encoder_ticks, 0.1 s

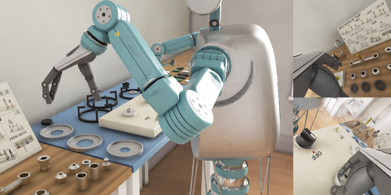R joints 75 83 -81 112 115 -57 -65, 386 -317 75, -1 0 -100, 15 99 0, 19, tips 15 23 124, 16 70 126, 6 43 74. L joints 13 81 42 115 79 -105 29, 389 488 341, 0 0 -100, -97 -25 0, 96, tips 15 12 123, 21 -106 124, 4 -106 125. Torso joints 263. Base. Camera -2 1256 628, 24 -91 -33, -97 -25 -2
2896,2989,1126,3327,3361,1401,1310,19,15,23,124,16,70,126,6,43,74,2195,2968,2531,3362,2945,859,2382,96,15,12,123,21,-106,124,4,-106,125,263,0,0,2048

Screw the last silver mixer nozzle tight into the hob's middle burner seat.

2899,2970,1131,3301,3364,1391,1307,21,15,23,124,14,75,126,6,43,74,2194,2971,2529,3360,2945,862,2382,96,15,12,123,21,-106,124,4,-106,125,263,0,0,2048
